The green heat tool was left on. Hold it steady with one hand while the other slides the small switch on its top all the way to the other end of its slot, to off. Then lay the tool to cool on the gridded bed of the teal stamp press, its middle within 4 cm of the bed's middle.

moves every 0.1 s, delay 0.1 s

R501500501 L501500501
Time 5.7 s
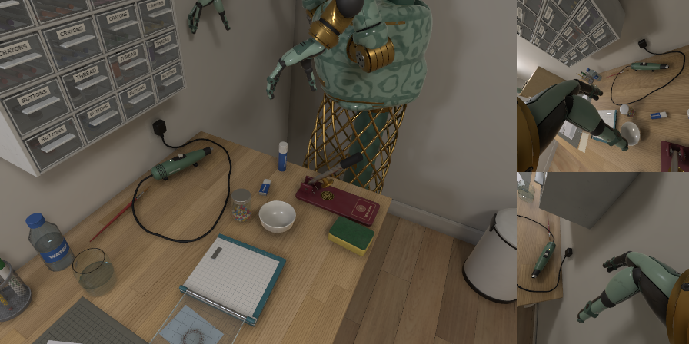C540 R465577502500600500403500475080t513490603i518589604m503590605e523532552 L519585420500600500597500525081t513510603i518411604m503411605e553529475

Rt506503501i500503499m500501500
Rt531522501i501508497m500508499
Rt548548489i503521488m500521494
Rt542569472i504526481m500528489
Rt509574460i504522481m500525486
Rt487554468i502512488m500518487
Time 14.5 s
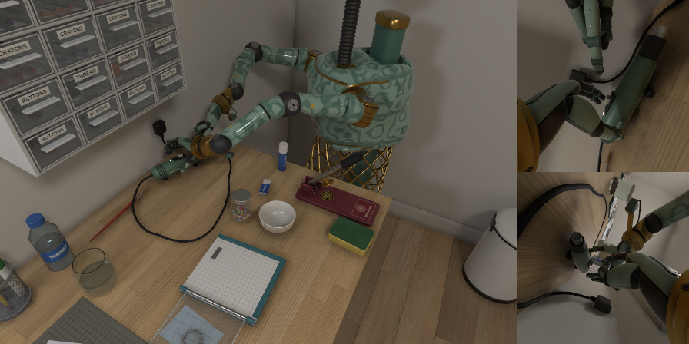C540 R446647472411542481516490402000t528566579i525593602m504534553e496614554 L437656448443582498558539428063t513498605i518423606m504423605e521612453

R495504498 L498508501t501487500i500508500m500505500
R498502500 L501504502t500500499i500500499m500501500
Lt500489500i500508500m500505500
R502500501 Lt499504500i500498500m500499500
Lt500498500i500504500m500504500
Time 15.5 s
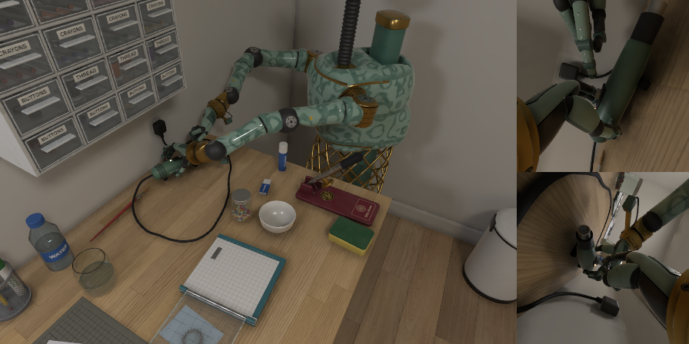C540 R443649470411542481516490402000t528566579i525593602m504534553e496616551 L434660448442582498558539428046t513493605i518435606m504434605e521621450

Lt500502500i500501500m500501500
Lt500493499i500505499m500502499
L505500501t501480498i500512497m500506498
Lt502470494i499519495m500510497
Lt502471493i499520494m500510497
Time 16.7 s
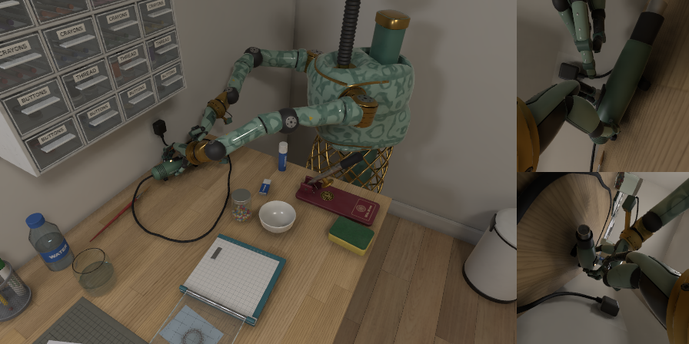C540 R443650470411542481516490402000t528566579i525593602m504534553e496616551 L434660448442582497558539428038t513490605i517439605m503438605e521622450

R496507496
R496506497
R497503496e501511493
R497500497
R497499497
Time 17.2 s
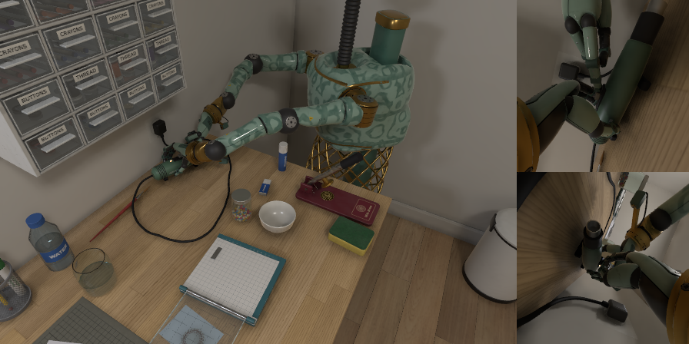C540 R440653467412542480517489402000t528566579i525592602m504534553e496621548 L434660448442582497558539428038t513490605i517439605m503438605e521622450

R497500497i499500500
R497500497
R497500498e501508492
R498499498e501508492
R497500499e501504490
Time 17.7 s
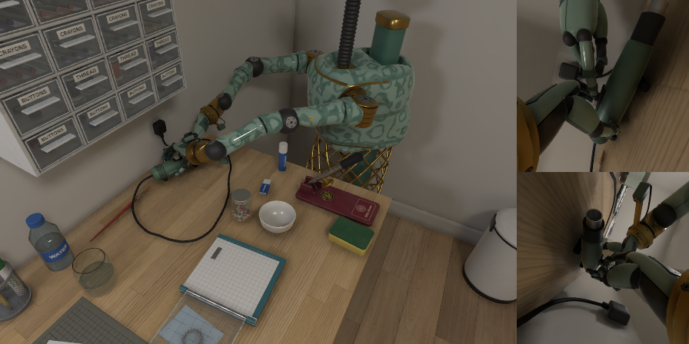C540 R437652465412542480517489402000t528566579i524593602m504534553e496623545 L434660448442582497558539428038t512490605i517440605m503438605e521622450

R498501499500501501500e502502492
R499501501
R504500506i499499501
R511496510i499498501 Lt506467491i500521493
R521489513i500499500
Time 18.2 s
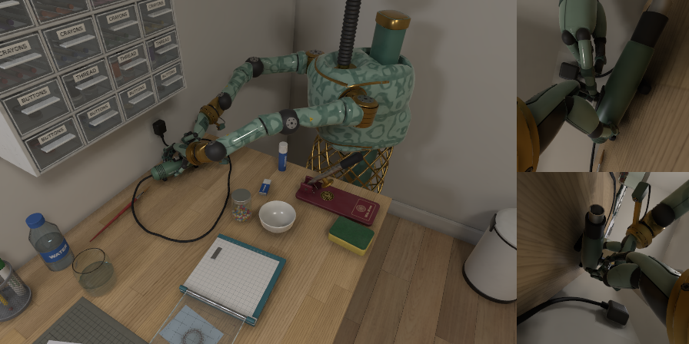C540 R438652466411542480517489402000t528566579i524593602m504534553e496623545 L434660447442582498558539428038t510490604i517440605m503438605e521622450

R527483515499502499500
R527476514497506495500
R525472513496509492500
R522471512495512490500
R518471511494513489500
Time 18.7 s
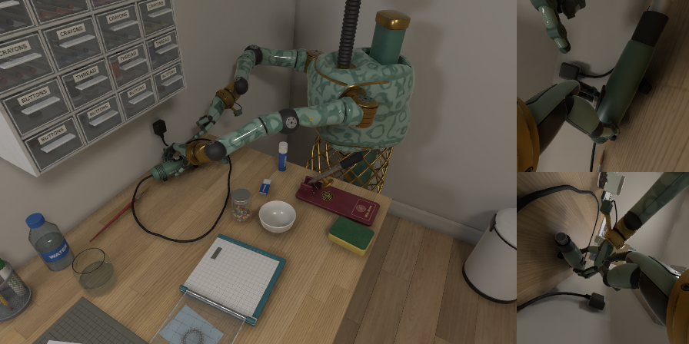C540 R451640473413548487506484402000t528566579i524592602m504534553e496616555 L434660447442582498558539428038t511490604i518440605m504438605e521622450

R516473510494513489500 Lt506466491
R515476510494511490500
R512482507496508493500
R507488505498506496500
R504495503499503498500
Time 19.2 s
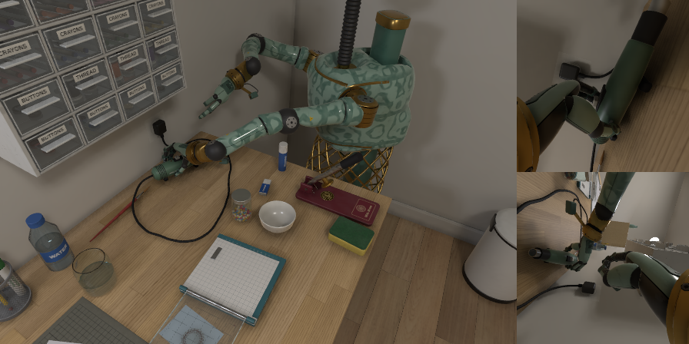C540 R458628478422562498483476404000t528566579i524592602m504534553e498606556 L434660448442582498558539428038t513490605i518440605m504439605e521622450

hold
hold
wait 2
L507494501500501500500
L511487499
L516479496499503502500
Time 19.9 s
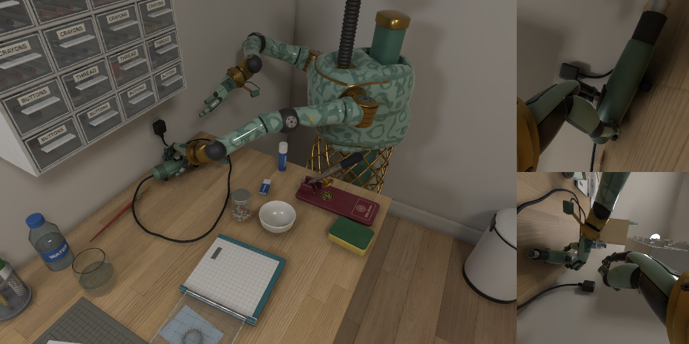C540 R458628478422563499481476405000t528566579i524592602m504534553e498605556 L434660447442582498557539428038t514491605i518440605m504439605e521621450

L522474494499505504500
L526473492498509505500
L528474490497512506500
L529475488497514507500
L529475486497515508500
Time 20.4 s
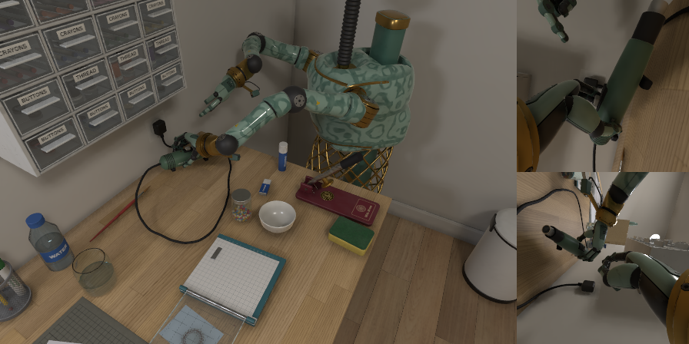C540 R459627478422563499481475405000t528566579i524592602m504534553e498605556 L445647443436577504544540420038t515491605i518440605m504439605e525604449

L530474486497515508500t501466491m500511496
L530474487497515508500
L530473487496516509500
L530472487496516509500
L531469486497514509500
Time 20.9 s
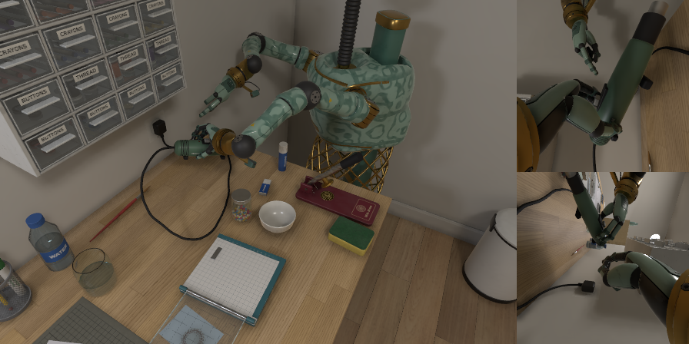C540 R459627478422563499481476405000t528566579i524592602m504534553e498605556 L460633436427566519513540409038t515491605i518440605m503440605e532598440

L531464486497512511500t500466491
L529461487497509511500
L527459489498506511500
L524457490499502512500
L520456491499499512500t499466491
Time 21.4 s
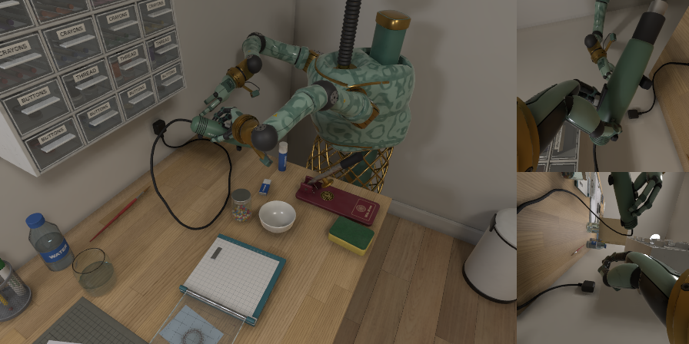C540 R459627478422563499481476405000t528566579i524592602m504534553e498605556 L475612428420552531487535407038t515491605i518440605m503440605e540593433

L517455492500496512500
L515454494502493512500
L513454495503491511500
L510456496503490511500
L508463497502490510500
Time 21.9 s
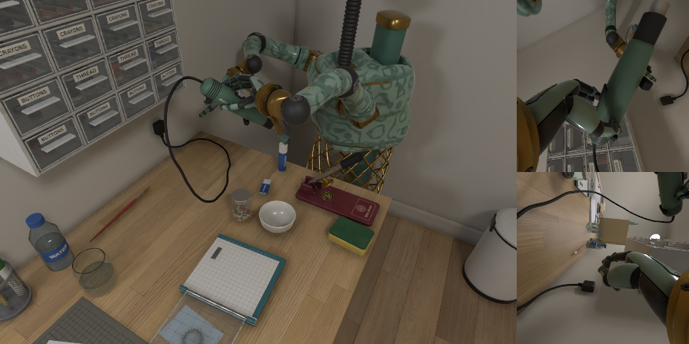C540 R459627478422563499481476405000t528566579i524592602m504534553e498605556 L483587423408533523489534407038t514491605i518440605m503439605e551584433

L507471498502491507500
L505480499502493505500
L504488500501496503500
hold
L502498502500499501500
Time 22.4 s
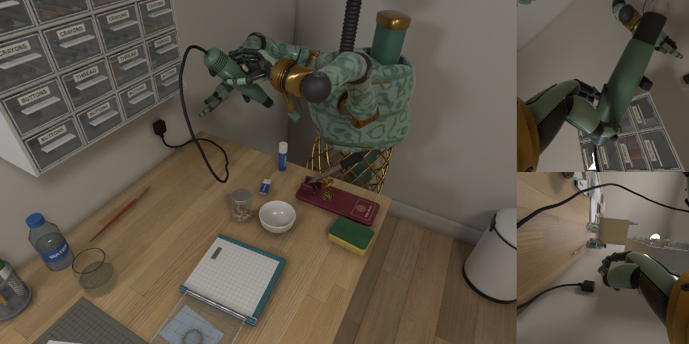C540 R459627478422563499481476405000t528566579i524592602m504534553e498605556 L485572420403521510498536407038t514491605i518440605m503439605e557578436

hold
Lt499466491
hold
L501500502
hold
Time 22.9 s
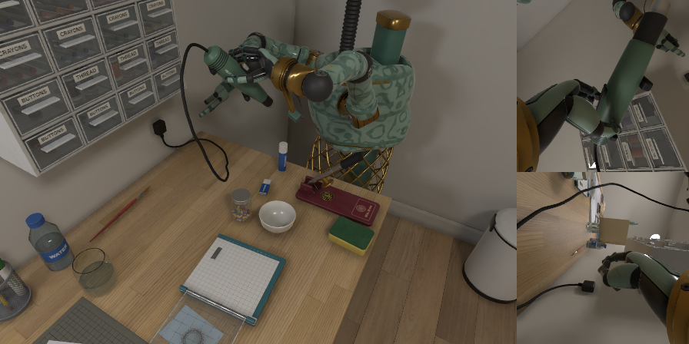C540 R459627478422563499481476405000t528566579i524592602m504534553e498605556 L486572420402520509498536407038t513491605i518440605m503439605e558578437

hold
hold
hold
L506493503500498500500
L510486503500495501500
L515478504500491502500
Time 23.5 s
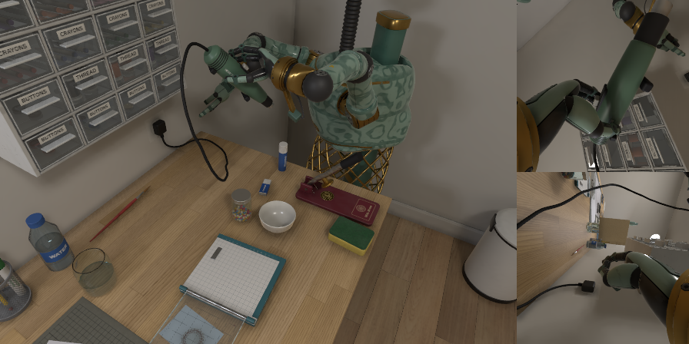C540 R458628478422563499481476405000t528566579i524592602m504534553e498605556 L486571420402520508500537407038t513491605i518440605m503439605e558577437

L519473504501488503500
L523474502502486502500e515485526
L527480499502484501500e504487534
L530490495502482501500e496492536
L531501491502482500500e493496531
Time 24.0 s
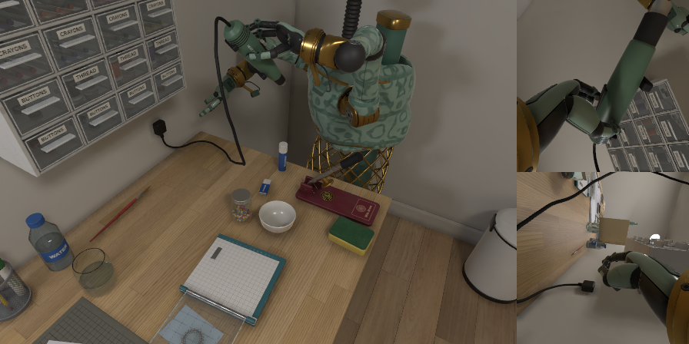C540 R459627478422563499481476405000t528566579i524592602m504534553e498605556 L497559419402517485520540410038t513491605i518440605m503439605e566569451

L532514487503483498500e494498524
L532525483504483497500e494499517
L528532480505483496500e488502509
L521536478506484495500e486504502
L512538475508485494500e481506495
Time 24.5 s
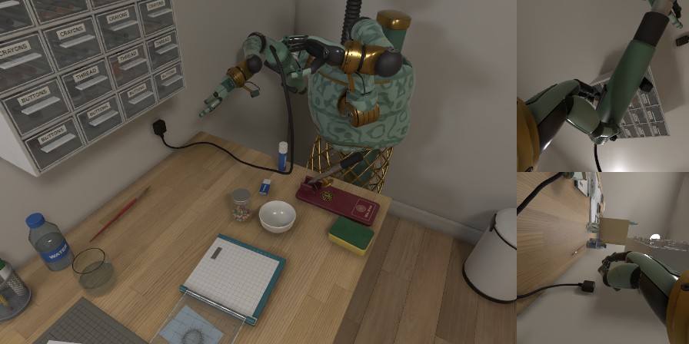C540 R459627478422563499481476405000t528566579i524592602m504534553e498605556 L514568410413521455549545425038t512491605i518440605m503439605e563568464

L504539473509485494500e476508489
L495539472510486494500e476509487
L488537472511487494500
L484536472511488495500
L483536472511489495500
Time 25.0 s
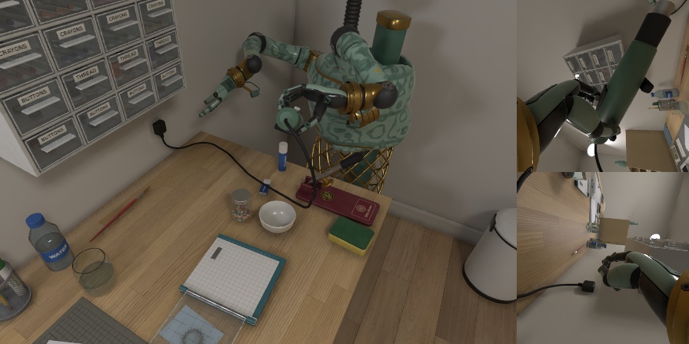C540 R459628478422563499481476405000t528566579i524592602m504534553e498605556 L515590394431539439571550451038t512491605i518440605m503439605e553572458

L482535472511489495500
L481535472511488495500
L481535472511488495500
L481535472511489495500t503466491m501512496
L481535472511489495500
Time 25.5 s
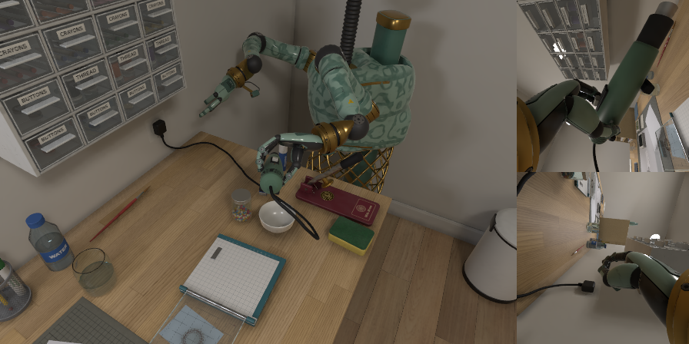C540 R459627478422563499481476405000t528566579i524592602m504534553e498605556 L505611377449558436584551479038t511490605i518440605m503439605e543580448

L481534471511488495500
L481534471511488496500
L481535472511488496500
L482535475510489496500
L485535478508491497500
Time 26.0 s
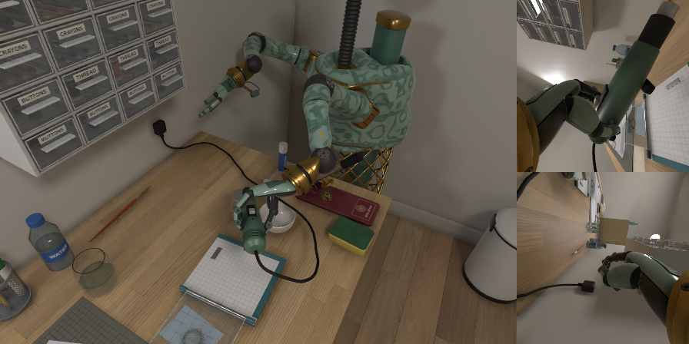C540 R459627478422563499481476405000t528566579i524592602m504534553e498605556 L495632359469575442589544509038t512491605i519440605m505439605e537594437

L490533485505493498500
L495529493503496499500
L498521499
L500513502
L501505503t504466491i498521493
